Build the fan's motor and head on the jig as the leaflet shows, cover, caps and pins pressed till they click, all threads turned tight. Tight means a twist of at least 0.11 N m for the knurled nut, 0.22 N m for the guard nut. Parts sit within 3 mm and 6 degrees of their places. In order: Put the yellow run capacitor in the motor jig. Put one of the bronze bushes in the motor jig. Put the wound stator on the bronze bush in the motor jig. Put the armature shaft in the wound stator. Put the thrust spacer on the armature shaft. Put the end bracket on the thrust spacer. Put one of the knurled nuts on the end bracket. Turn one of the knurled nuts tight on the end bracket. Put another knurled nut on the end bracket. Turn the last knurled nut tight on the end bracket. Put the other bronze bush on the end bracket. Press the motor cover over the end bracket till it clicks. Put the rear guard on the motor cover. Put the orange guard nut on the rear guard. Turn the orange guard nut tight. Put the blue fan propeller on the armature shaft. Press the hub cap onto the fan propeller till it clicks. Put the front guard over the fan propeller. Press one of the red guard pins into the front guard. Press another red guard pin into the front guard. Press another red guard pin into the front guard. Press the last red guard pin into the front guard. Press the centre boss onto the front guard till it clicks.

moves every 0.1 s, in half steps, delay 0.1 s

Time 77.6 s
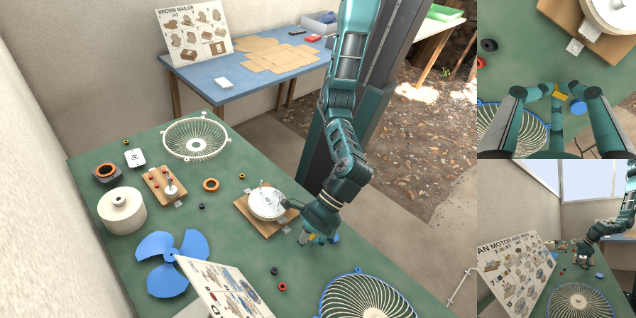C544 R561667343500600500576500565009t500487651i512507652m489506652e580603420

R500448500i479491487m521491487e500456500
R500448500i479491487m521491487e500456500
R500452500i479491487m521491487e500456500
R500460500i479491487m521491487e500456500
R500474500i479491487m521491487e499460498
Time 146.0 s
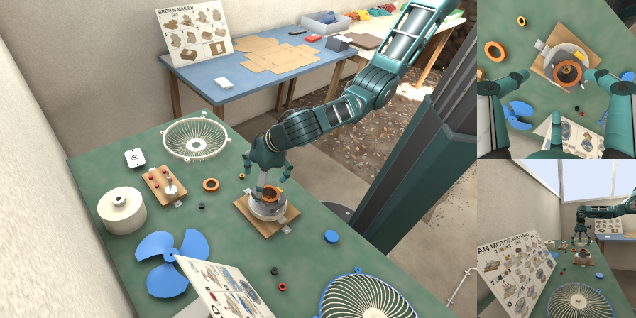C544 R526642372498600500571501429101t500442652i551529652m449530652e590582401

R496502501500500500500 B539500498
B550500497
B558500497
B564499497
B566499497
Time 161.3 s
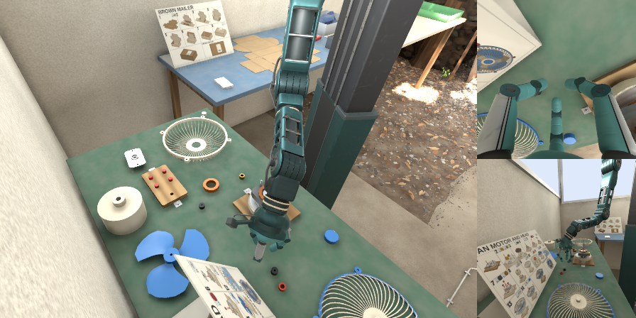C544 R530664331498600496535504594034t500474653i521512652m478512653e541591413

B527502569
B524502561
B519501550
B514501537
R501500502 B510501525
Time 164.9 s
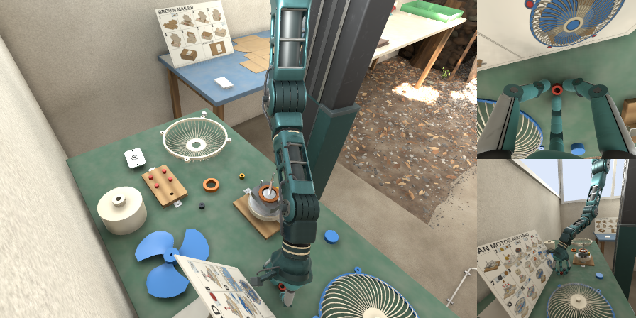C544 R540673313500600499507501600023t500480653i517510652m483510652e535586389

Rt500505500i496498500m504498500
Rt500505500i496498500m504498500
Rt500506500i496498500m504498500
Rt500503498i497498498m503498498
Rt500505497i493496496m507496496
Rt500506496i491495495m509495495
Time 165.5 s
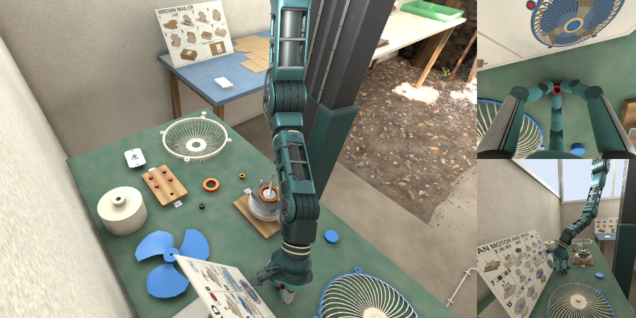C544 R540673313500600499507501600015t500485653i514508653m486508653e535586389

Rm508496496
hold
Ri492496496
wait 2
R500500503
R500498503
R501492502
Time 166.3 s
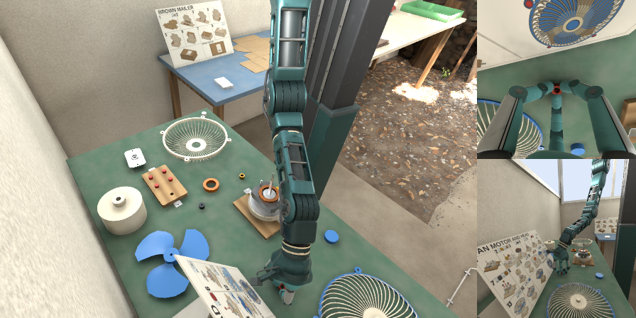C544 R540673313500600500507500600014t500485652i514508652m487508652e535586390

R500484503
R497474515500508500500
R495466535502518499500
R495450556500528500500
R493436570500534500500
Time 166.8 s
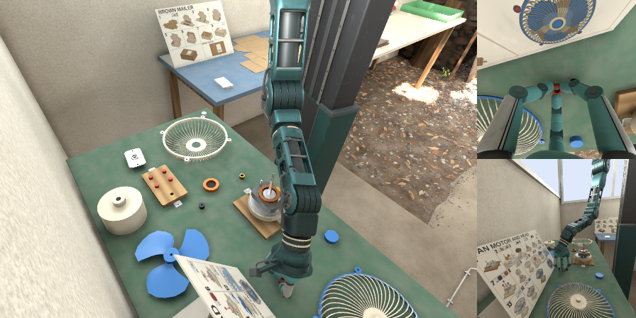C544 R539667318500600500516500599014t500485652i514508652m487508652e534589400

R492428582500540500500
R491426586500544500500
R490426589503546500500
R492428587503546500500
R490428589503546500500
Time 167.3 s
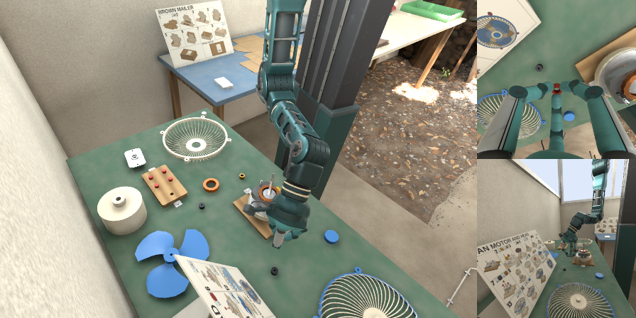C544 R537649339501600499550500586014t500485652i514508652m487508652e532592421

R490428589503544500500
R490428589503546500500
R490432589503546500500
R492448584503542500500
R493464576503538500500
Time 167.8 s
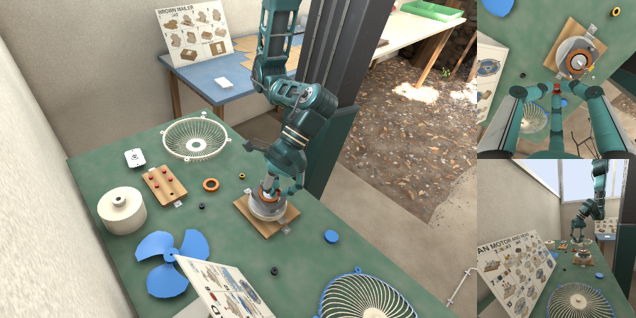C544 R534629364501600499582500557014t500485652i514508652m487508652e527592434

R494480555503528500500
R495490535501518502500
R498498517501510502500
hold
hold
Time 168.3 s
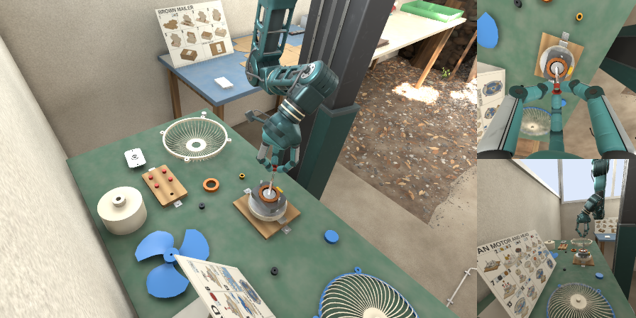C544 R533626373500600499590500543014t500485652i514508652m487508652e525591438

hold
hold
R500526500502500499500
R501548502499500498500
R501548504489500499500
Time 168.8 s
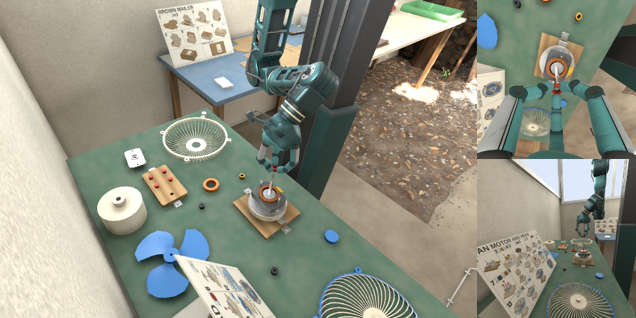C544 R533631373500600500590500543014t500485652i514508652m487508652e524591439

R502534509479500499500
R499522511470500499500
R499516511470500499500
hold
R500502500494498499500
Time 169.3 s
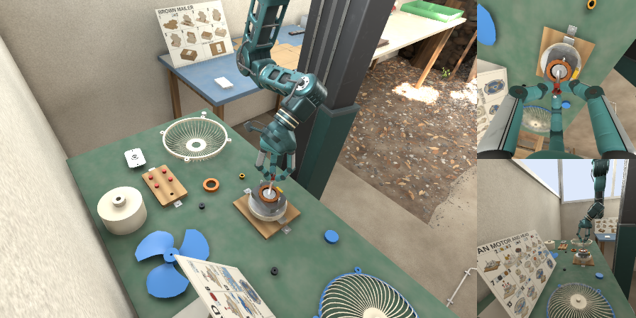C544 R534637374501598481590508543014t500485652i514508652m487508652e515586450

R500500497
R500500500500500500500
hold
hold
hold
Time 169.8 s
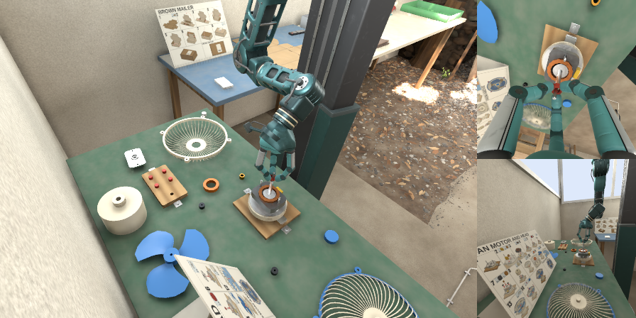C544 R534637374501598480590508543014t500485652i514508652m487508652e515586450

hold
R502504499
R502508499
R502510499
R500510500
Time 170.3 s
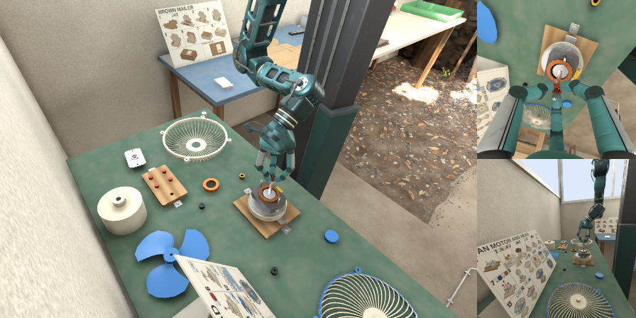C544 R534638374501598480590508543014t500485652i514508652m487508652e515586450

R500508497504500499500
R499506493514500501500
R500506490523500502500
R501508489530500501500
R501506492527500501500
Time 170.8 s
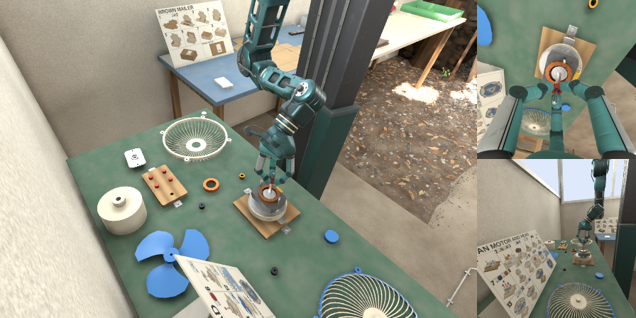C544 R534641373501600494590502544014t500485652i514508652m487508652e522589444

hold
hold
R500500503500500500500
Rt500505498m508497496
Rm508497496
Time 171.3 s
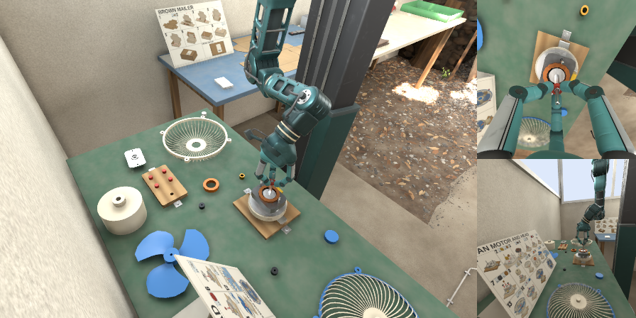C544 R534641373500600500590500544014t500485652i514508652m487508652e524590441

Rm508497496
Rm508497496
R500504500m508497496
R500524500m508497496
R500546500m508497496
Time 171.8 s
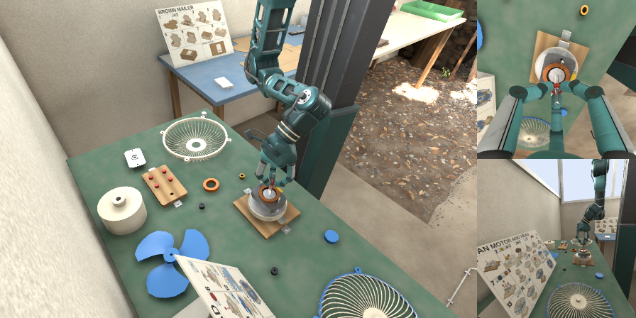C544 R534642373500600500590500544014t500485652i514508652m487507652e524590441

R500556500m508497496
R500552500m508497496
R500532500m507497497
Rm507497497
R500500500m507497497
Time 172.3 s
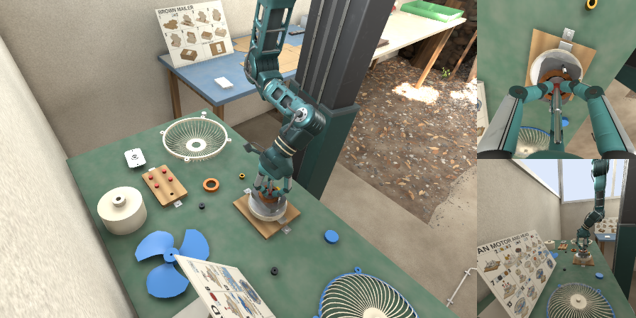C544 R534653373500600500590500544014t500485652i514508652m487508652e524590441

Rm508497496
Rt500504498i494496497m506498497
Rt500501499i498499499m502499499
Rt500499500i501500500m499500500
Rt500499500i501501500m499501500
